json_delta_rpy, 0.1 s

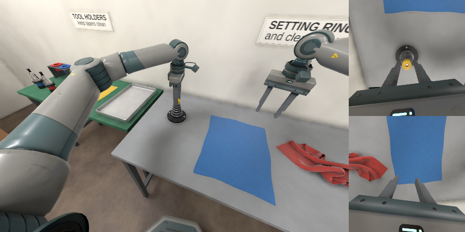R 610 -310 1000, 0 0 -100, 44 90 0, 59. L 694 104 944, 0 0 -100, -100 8 0, 47. Base. Camera 138 14 1351, 72 14 -68, 18 -98 0

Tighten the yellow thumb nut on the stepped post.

{"left": {"position": {"x": 0.0, "y": 0.0, "z": 0.5}}}
